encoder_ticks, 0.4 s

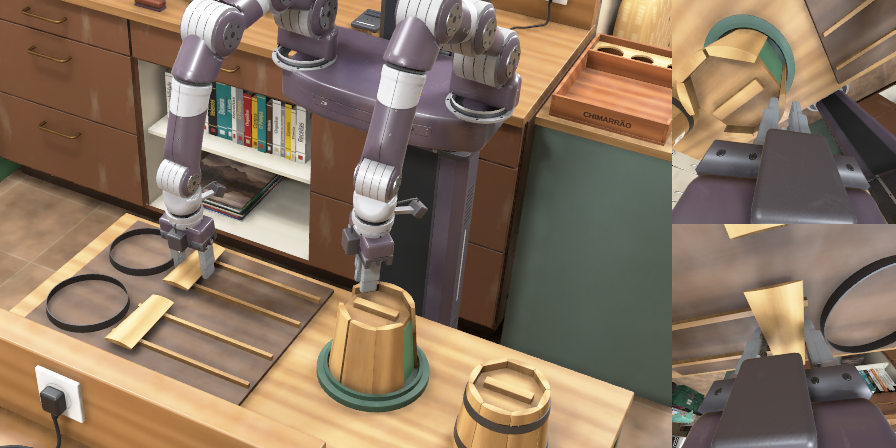R joints 5 54 32 77 -1 24 -4, 431 -223 834, -14 0 -99, 1 -100 -1, 53. L joints -3 49 0 108 9 26 -50, 448 150 961, -6 -7 -100, -70 -71 9, 18. Torso joints 815. Base. Camera 1797 761 2149, -72 -36 -59, -47 88 3
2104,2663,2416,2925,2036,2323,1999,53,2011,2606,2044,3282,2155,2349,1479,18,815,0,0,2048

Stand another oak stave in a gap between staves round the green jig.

2103,2564,2391,2988,2195,2456,2015,43,2036,2501,2052,3361,2345,2369,1389,28,815,0,0,2048
